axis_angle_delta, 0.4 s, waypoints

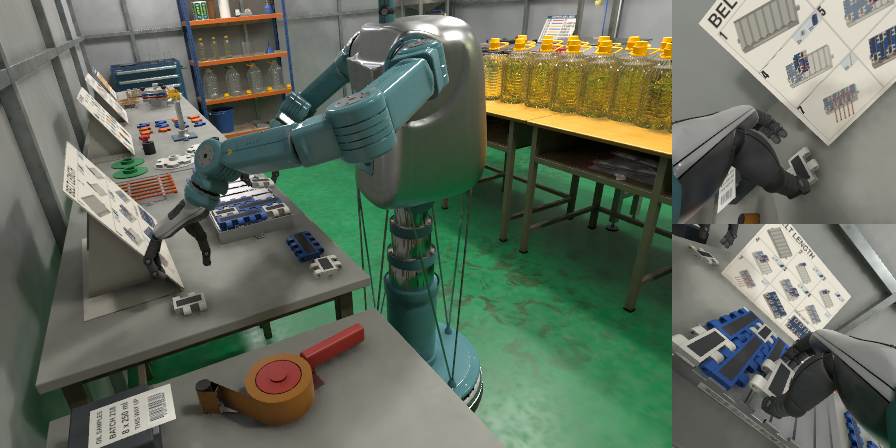R 414 -66 942, 13 3 -99, 96 25 14, 55, tips 15 12 124, 21 82 125, 4 82 125. L 578 347 934, 0 0 -100, -98 -22 0, 71, tips 15 -4 125, 21 -90 126, 4 -90 126. Base. Camera 390 1154 1365, -13 -89 -43, -98 18 -8

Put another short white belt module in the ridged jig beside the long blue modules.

right position: -0.3 1.0 -1.2; rotation: 0.24 0.26 0.93 0.2; gripper: 4.0; thumb: 0.0 1.0 -0.1; index: 0.0 -0.5 0.0; middle: 0.0 -0.4 0.0
left position: 0.5 2.2 -2.8; rotation: -0.92 0.08 0.39 0.1; gripper: 7.2; thumb: 0.0 0.0 0.0; index: 0.0 0.0 0.0; middle: 0.0 0.0 0.0
base: 0.0 0.0 0.0
